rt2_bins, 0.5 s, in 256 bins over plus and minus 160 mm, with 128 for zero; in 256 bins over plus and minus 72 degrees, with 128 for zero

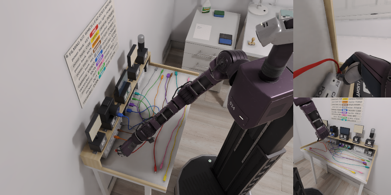R 570 -200 854, 55 -49 -68, 65 76 -1, 0, tips 12 30 104, 14 48 106, 5 37 57, -8 34 51, -16 31 48. Base. Camera 660 410 2048, -23 -58 -78, -93 37 0

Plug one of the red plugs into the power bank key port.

0 137 124 124 128 128 129 255 128 128 128 128 128 128 128 128 128 128 128 128 128 128 128 128 128 128
